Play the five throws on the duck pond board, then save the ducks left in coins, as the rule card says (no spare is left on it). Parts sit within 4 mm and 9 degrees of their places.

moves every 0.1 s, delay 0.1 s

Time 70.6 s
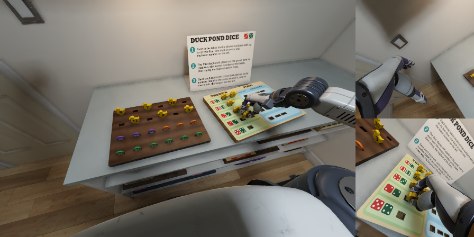C551 R583604339500600500463500593008t515534625i524555626m506558625r490543556l478542551e641547250 L375516337500600500526500403096t515512623i521394624m504394625r487393622l472396602e375521251 E485551

R500505500499508500500
R500506500499506500500
R500506500
R500506500
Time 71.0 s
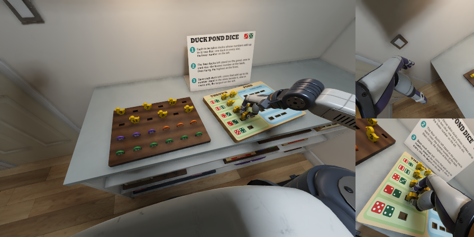C551 R582605338500600499471501596008t515534625i524555626m506558625r490543556l478542551e641547251 L375516337500600500526500403096t515512623i521394624m504394625r487393622l472396602e375521251 E485551

R500506500
R500506500
R500506500
R501505500
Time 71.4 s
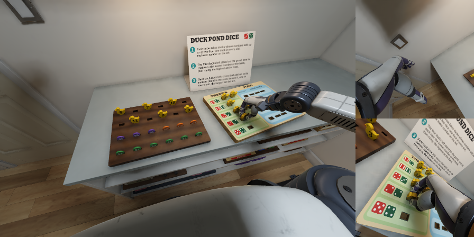C551 R582608338500600499471501596008t515534625i524555626m506558625r490543556l478542551e641547252 L375516337500600500526500403096t515512623i521394624m504394625r487393622l472396602e375521251 E485551

hold
hold
Rt501508498i499494498m500498499
R500500500t500503500i500498500m500499500
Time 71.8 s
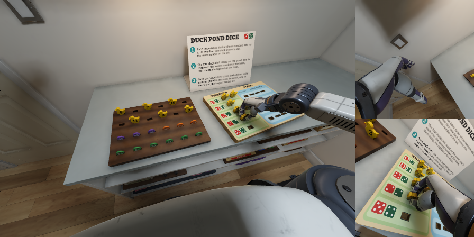C551 R582609339500600499471501596008t515534624i524556626m506558625r490543556l478542551e641547252 L375516337500600500526500403096t515512623i521394624m504394625r487393622l472396602e375521251 E485551

R500499500t500499500i500501500m500501500
R500498500t500497500i500503500m500503500
R500493500t500495499i500505499m500505499
R499485500t500486499i499514499m500514500r500500503l500499501
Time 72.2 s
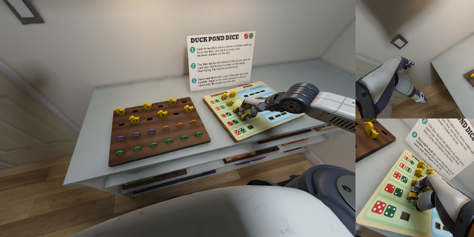C551 R582608338500600499471501596012t515532625i525558626m507560625r490543556l478542551e641547252 L375516337500600500526500403096t515512623i521394624m504394625r487393622l472396602e375521251 E485551

R495476501t500490499i499514499m500511500r500499504l500498505
R488471503t500494500r500498507l500499504
R470475509i500504500r500499504l500499503
R453484514r500501503l500500502
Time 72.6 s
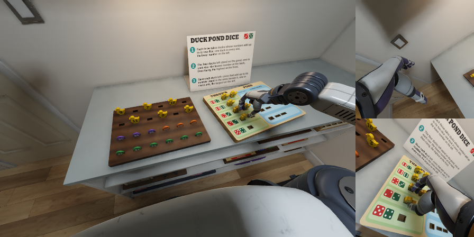C551 R579599339500600499472501596035t515521624i524572625m507571625r490541561l478540555e641548253 L375516337500600500526500403096t515512623i521394624m504394625r487393622l472396602e375521251 E485551

R443493516500500500500r500500502
R441498515l501500502
R441500513501501500500
R441500511r500500502l500500502e470505564
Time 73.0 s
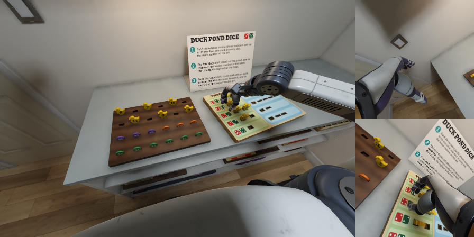C551 R556596345500600499472501596035t515522624i524572625m507572625r490541564l478540557e636551275 L375516337500600500526500403096t515512623i521394624m504394625r487393622l472396602e375521251 E485551

R441500511r500500502l500500502e464502562
R441500512r500499501
R443502511500501500500r500499501
R448502510
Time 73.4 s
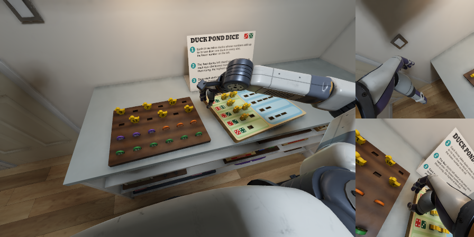C551 R533596350501600500472501596035t515522624i524572625m507572625r490541566l478540559e622552301 L375516337500600500526500403096t515512623i521394624m504394625r487393622l472396602e375521251 E485551

R459506508
R470508507l500499500
R483508504
R493507502
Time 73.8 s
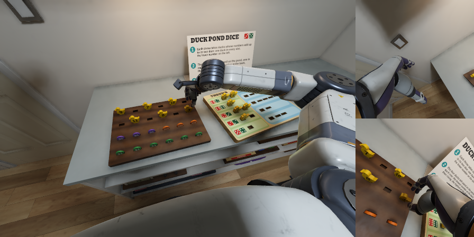C551 R517598353501600499473501596035t515522624i524572625m507572625r490540566l478539559e607555315 L375516337500600500526500403096t515512623i521394624m504394625r487393622l472396602e375521251 E485551

R499504500500501501500
hold
hold
hold
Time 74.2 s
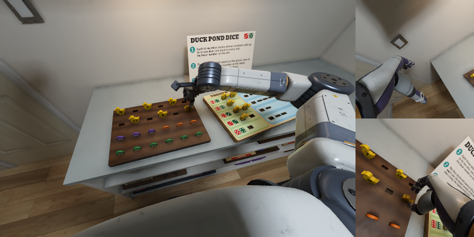C551 R516600353500600499474500597035t515522624i524572625m507572625r490540566l478539559e605556316 L375516337500600500526500403096t515512623i521394624m504394625r487393622l472396602e375521251 E485551

R500509500t500505500i500496500m500496500
R500518500e501505499
R500523500i500496500m500496500e501506499
R500521500t500504500i500496500m500496500
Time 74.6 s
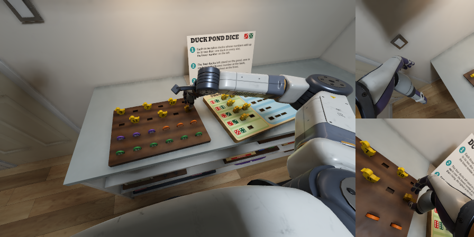C551 R516604353500600499474501597028t515526624i524569625m507568625r490540566l478539559e606557316 L375516337500600500526500403096t515512623i521394624m504394625r487393622l472396602e375521251 E485551

R500516499t500504500i500496500m500496500
R500509500i500496500m500496500
R500504500t500504500i500495500m500496500
Rt500504500i500496500m500496500
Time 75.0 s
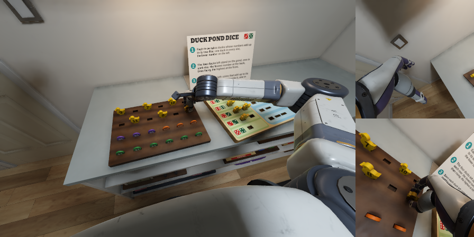C551 R516610353500600499474501597019t515530624i524564625m507564625r490540566l478539559e606560316 L375516337500600500526500403096t515512623i521394624m504394625r487393622l472396602e375521251 E485551

Ri500495500m500496500
Rt500504500i500495500m500496500
Rt500504500i500495500m500496500
Rt500502500i500495500m500495500
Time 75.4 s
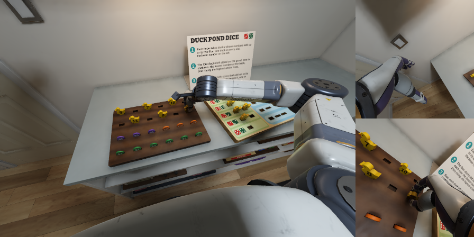C551 R516610353500600499474500597010t515533624i524559625m507559625r490540566l478539559e606560316 L375516337500600500526500403096t515512623i521394624m504394625r487393622l472396602e375521251 E485551

Ri499499500m500499500
Rt500506498i499498499m500499499r500500498l501501499
Rt501511496i499497498m499498498r500500497l501501497
Rt501510497
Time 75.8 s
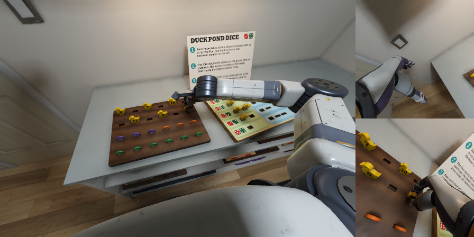C551 R516610353500600499474500597009t515534624i524558626m507558625r490540565l479539559e606560316 L375516337500600500526500403096t515512623i521394624m504394625r487393622l472396602e375521251 E485551

Ri499494498m499495498r500500497
R500499500r500500497l500500498
R500495500l500500498
R500489500r500500497l500501498
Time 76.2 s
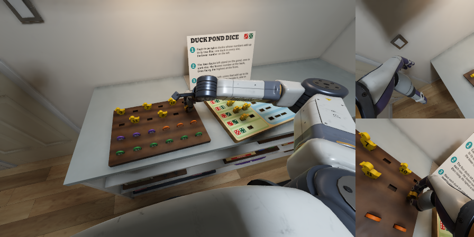C551 R516610353500600499474501597008t515535624i524557625m506558625r490540562l479540556e606560316 L375516337500600500526500403096t515512623i521394624m504394625r487393622l472396602e375521251 E485551

R500479500i499495499r500500497l501501498
R503470500
R516465498500499500500r500501497l500501498
R532466496500498500500
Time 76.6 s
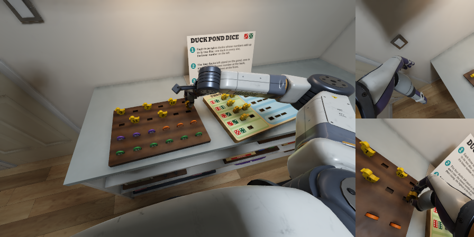C551 R517601353500600500474500597008t515535624i524557626m506558625r491540559l479541553e606557316 L375516337500600500526500403096t515512623i521394624m504394625r487393622l472396602e375521251 E485551

R548476495500498500500
R556488494500498500500i499495498r499501499l500501498
R559497493500497500500
R559500493
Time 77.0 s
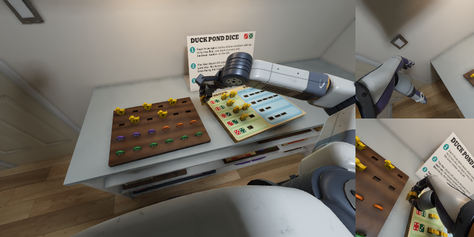C551 R536592351500600500471500596008t515535624i524557626m506558625r490541557l478542551e620553303 L375516337500600500526500403096t515512623i521394624m504394625r487393622l472396602e375521251 E485551

R560500493500498499500t500509498r500502499
R560500493500498499500
R560500493500497500500
R560500493
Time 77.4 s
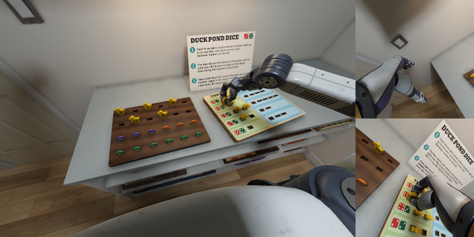C551 R561593348500600500468500595008t515534625i524557626m506558625r490543556l478542550e635551279 L375516337500600500526500403096t515512623i521394624m504394625r487393622l472396602e375521251 E485551

R559500493500498500500e513497448
R559502493499498500500e508499452
R554509494500498500500e504500461
R547517494500498500500
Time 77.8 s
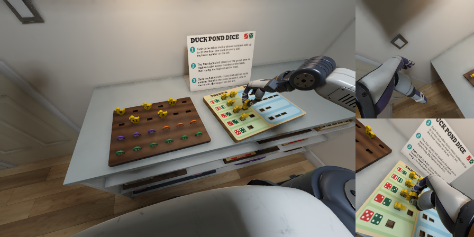C551 R585593345500600500465500594008t515534625i524557626m506558625r490543556l478542550e641549257 L375516337500600500526500403096t515512623i521394624m504394625r487393622l472396602e375521251 E485551

R531523496
R515525498
R505520500
R501510500500500499500
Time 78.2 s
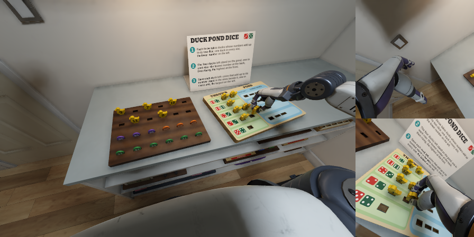C551 R596602344499600500464500593008t515534625i524557626m506558625r490543556l478542550e641548248 L375516337500600500526500403096t515512623i521394624m504394625r487393622l472396602e375521251 E485551

R500504500
hold
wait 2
R499501500
R499503500500502500500
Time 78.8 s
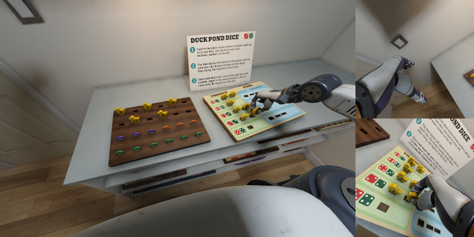C551 R596604344500600500464500593008t515534625i524557626m506558625r490543556l478542550e641548248 L375516337500600500526500403096t515512623i521394624m504394625r487393622l472396602e375521251 E485551

R499505500
R499506500500502500500
R499506499
R500506499
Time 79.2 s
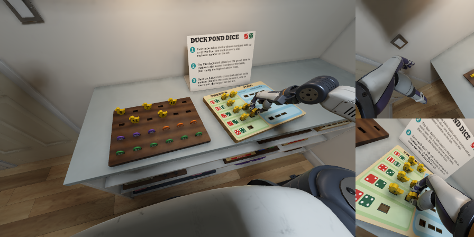C551 R596605344500600500466500594008t515534625i524557626m506558625r490543556l478542550e641548249 L375516337500600500526500403096t515512623i521394624m504394625r487393622l472396602e375521251 E485551

R501506500
R500506500
R500506500
R500505500
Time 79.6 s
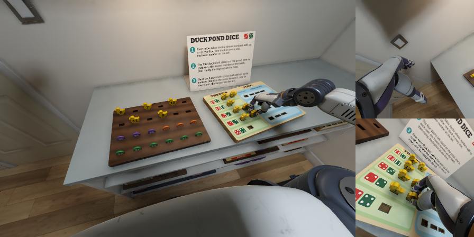C551 R596608344500600500466500594008t515534625i524557626m506558625r490543556l478542550e641548249 L375516337500600500526500403096t515512623i521394624m504394625r487393622l472396602e375521251 E485551

hold
hold
hold
Rt501507498i499497499m500497499
R500501500t500502500i500499500m500499500
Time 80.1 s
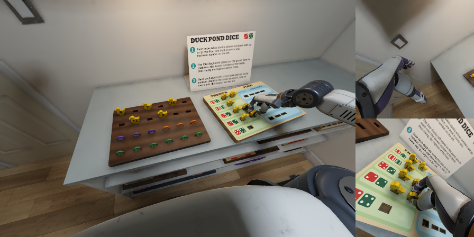C551 R596609344500600500466500594008t514534625i523557626m506558625r490543556l478542550e641548249 L375516337500600500526500403096t515512623i521394624m504394625r487393622l472396602e375521251 E485551

R500500500t500499500i500501500m500501500
R500498500t500497500i500503500m500503500
R500493500t500495500i500505500m500505500
R499485500t501486499i500515500m500514500r500498504l500498503
R495476500t501489500i500512500m500511500l501497504
R487471500t501493500r500498507l500499505
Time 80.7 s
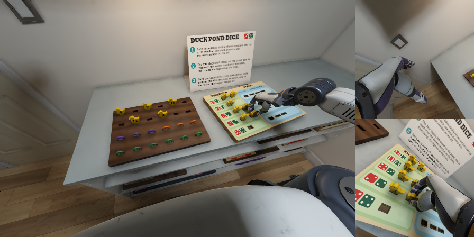C551 R595606344500600500466500594020t514528625i523563626m506564625r490543556l478542551e641547248 L375516337500600500526500403096t515512623i521394624m504394625r487393622l472396602e375521251 E485551

R469476502t500499500r500500504l500499503
R452485503r500500502
R442493503r500500502l500500502
R439497504500501500500
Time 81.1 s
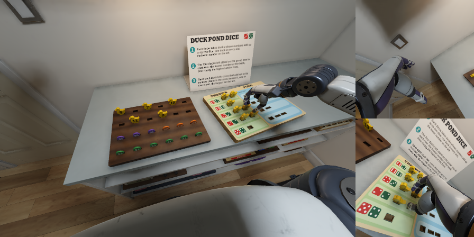C551 R584597344500600500466500594035t515521625i523572626m506572625r490541562l478540556e641548255 L375516337500600500526500403096t515512623i521394624m504394625r487393622l472396602e375521251 E485551

R439499504r500500502l501500502
R439501504r500500502
R439500503500501500500l500500501e478506559 Le500500501
R440500503l500500501e473505559
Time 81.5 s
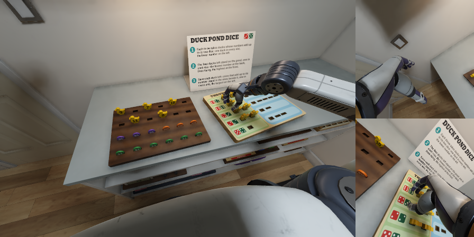C551 R560596346500600500467500594035t515522624i523572626m506572625r490541564l479540558e636551275 L375516337500600500526500403096t515512623i521394624m504394625r487393622l472396602e375521251 E485551

R439499502r500499501e468504559
R439501501500501501500e460503558
R440501500l500499501
R440500500
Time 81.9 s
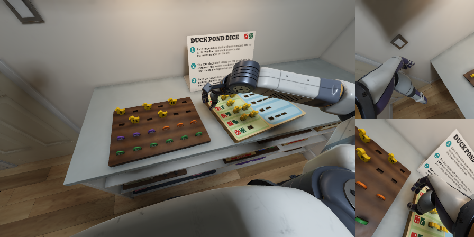C551 R535596346500600500468500595035t515522624i523572626m506572625r490540566l478540559e623552299 L375516337500600500526500403096t515512623i521394624m504394625r487393622l472396602e375521251 E485551

R439500500500501500500
R440500501l501500500
R440500502e442499536
R440500502e438497531
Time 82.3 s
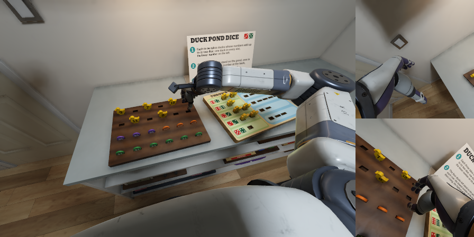C551 R510596346500600500470500595035t515522624i523572626m506572625r490540566l478539560e602554319 L375516337500600500526500403096t515512623i521394624m504394625r487393622l472396602e375521251 E485551

R440499502500501500500 Le500499500
R440499502
R439499502
R440502501501501500500
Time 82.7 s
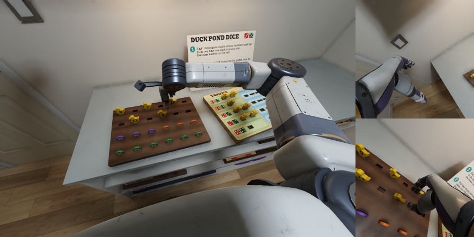C551 R486595347500600499471501596035t515522624i523572626m506572625r490540566l479539559e576552329 L376516337500600500526500403096t515512623i521394624m504394625r487393622l472396602e375521251 E485551

R440500502
R440500502
R441500502500501501500
R441500502e441499492
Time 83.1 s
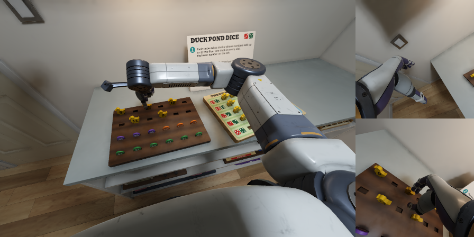C551 R461596348501600500472500596035t515522624i523572626m506572625r490540566l479539559e551553332 L375516337500600500526500403096t515512623i521394624m504394625r487393622l472396602e375521251 E485551

R443501502e445497489
R447503502e450497486
R458506502501501500500
R469507502
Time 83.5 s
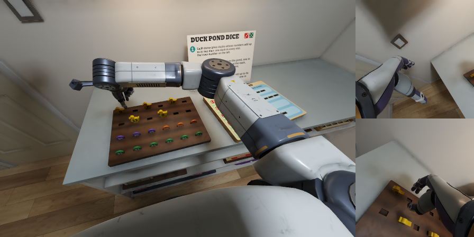C551 R438596348500600499472501596035t515522624i523572626m506572625r490540566l479539559e529552327 L375516337500600500526500403096t515512623i521394624m504394625r487393622l472396602e376520252 E485551

R484509501
R493507501500501501500
hold
hold
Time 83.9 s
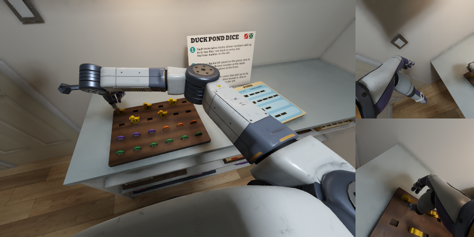C551 R429599348501600500474501596035t515522624i523572626m506572625r490540566l479539559e520554324 L375516337500600500526500403096t515512623i521394624m504394625r487393622l472396602e375521251 E485551

hold
R500509500t500506500i500494500m500495500
R499518501
R500524501i500494500
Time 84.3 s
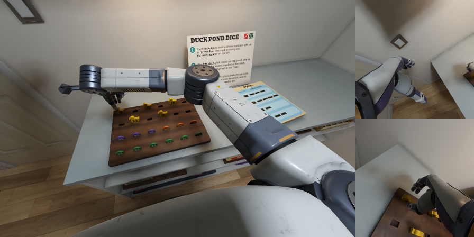C551 R429601348500600500474500597033t515522625i523571626m506571625r490540566l479539559e520554324 L375516337500600500526500403096t515512623i521394624m504394625r487393622l472396602e375521251 E485551

R500522500t500505500i500494500m500495500
R500516500t500504500i500494500m500495500
R500510499t500504500i500494500m500495500
R500504500t500504500i500494500m500495500
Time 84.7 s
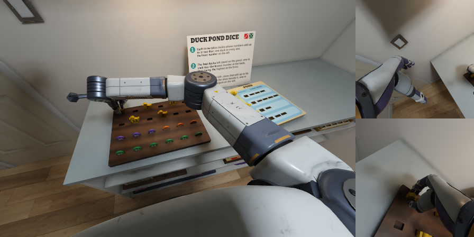C551 R429609349500600499474501597019t515529625i523562626m506564625r490540566l479539559e519559323 L375516337500600500526500403096t515512623i521394624m504394625r487393622l472396602e375521251 E485551

Rt500505500i500494500m500495500
Rt500505500i500494500m500495500
Rt500500499i500496500m500495500
Rt500503499i500497499m500499499
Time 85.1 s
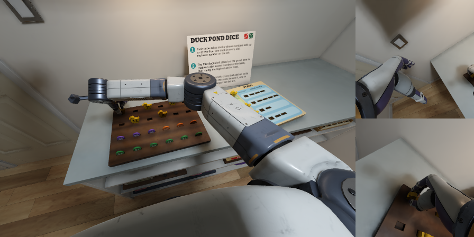C551 R429610349500600500474500597010t515533625i524557626m506559626r490540566l479539559e519560323 L375516337500600500526500403096t515512623i521394624m504394625r487393622l472396602e375521251 E485551

Rt500508498i499496498m500498499r500500499l500500499
Rt501513497i499495498m500498498r500500497l500500497
Rt501511497l501500497
Ri499494498m500496498r500500497
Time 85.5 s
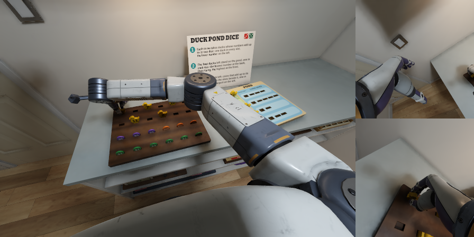C551 R429610349500600500474500597008t515534625i524556626m506558625r490540565l479539558e519560323 L375516337500600500526500403096t515512623i521394624m504394625r487393622l472396602e375521251 E485551

Rr500500497l501501498
Rl500500498
R500499500r500500497l500500498
R500495500r500500497l500500498
R500489500
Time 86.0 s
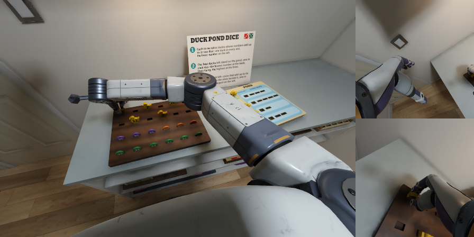C551 R429610349500600499474501597008t515534624i524556626m506558625r490540561l479539555e519560323 L375516337500600500526500403096t515512623i521394624m504394625r487393622l472396602e375521251 E485551

R500479500r500501497l500501498e499486501
R503471499e504480503
R516465497500499500500e516479509
R531466496t502510497r499501499l500501499e531483514
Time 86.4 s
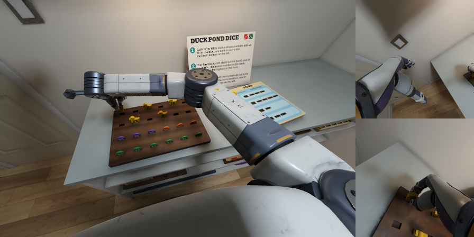C551 R429603348500600500474500597008t515534624i524556626m506558625r491540558l479540552e520556324 L376517337500600500526500403096t515512623i521394624m504394625r487393622l472396602e375521251 E485551

R546474495500499500500
R554487493500499500500
R559497491r500502499l500501499
R559500491499499499500
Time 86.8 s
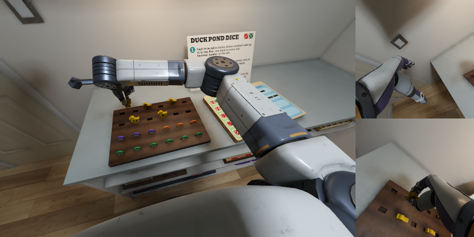C551 R446592346500600500473500596008t515534624i524556626m506558625r490541557l478541551e536551330 L375516337500600500526500403096t515512623i521394624m504394625r487393622l472396602e375521251 E485551

R559501492499499499500e559501505
R559501492e559499501
R560500491500499500500
R559500491499498500500
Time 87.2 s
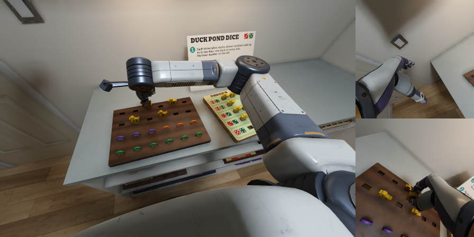C551 R469592343500600500471500596008t515534624i524556626m506558625r490543556l478542551e559551332 L375516337500600500526500403096t515512623i521394624m504394625r487393622l472396602e375521251 E485551

R559500492
R559501492499499499500
R559501492500499499500e560498478
R559500493
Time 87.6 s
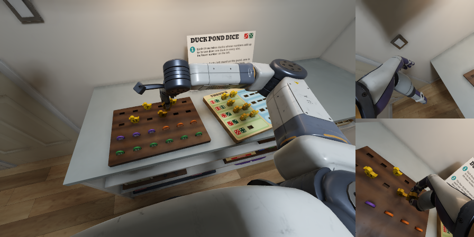C551 R493592340499600500470500595008t515534624i524556626m506558625r490543556l478542551e584553327 L375516337500600500526500403096t515512623i521394624m504394625r487393622l472396602e375521251 E485551

R559500497499499499500
R559500501499498499500
R559501504e559498452
R559500506500499500500
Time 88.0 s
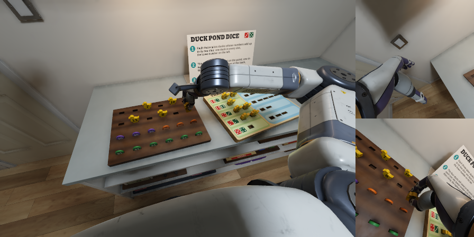C551 R517591338500600500468500595008t515534624i524556626m506558625r490543556l478542551e609552314 L375515337500600500526500403096t515512623i521394624m504394625r487393622l472396602e376520252 E485551

R558499506500499500500
R559500504
R559500500500499500500
R559500495500499500500
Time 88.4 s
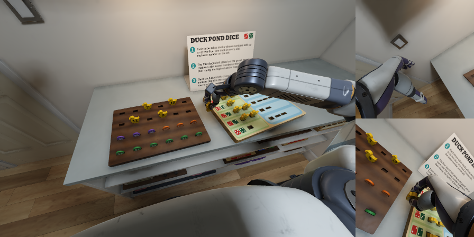C551 R541592341500600500466500594008t515534624i524556626m506558625r490543556l478542551e629552291 L375516337500600500526500403096t515512623i521394624m504394625r487393622l472396602e375521251 E485551

R557500490
R556500485500499500500
R554500479
R551502474500499500500e506495429
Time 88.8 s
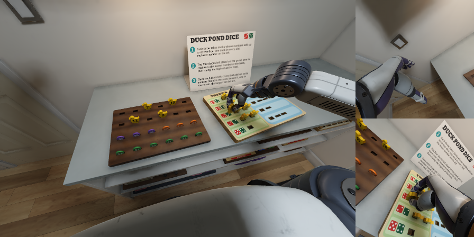C551 R565592337500600500465500594008t515534624i524556626m506558625r490543556l478542551e640549264 L375516337500600500526500403096t515512623i521394624m504394625r487393622l472396602e375521251 E485551

R546509475e500497437
R539517479500499500500t503509497i498493497e496499450
R526523487499499499500
R514525495
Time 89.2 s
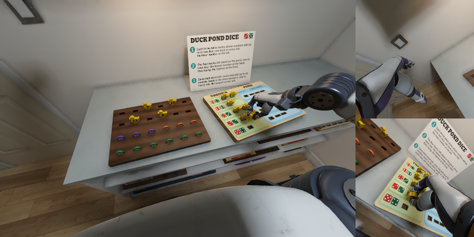C551 R584596328500600500464500593008t515534624i524556626m506558625r490543556l478542551e641547238 L375516337500600500526500403096t515512623i521394624m504394625r487393622l472396602e375521252 E485551

R505519499
R501511500
R499504500
hold
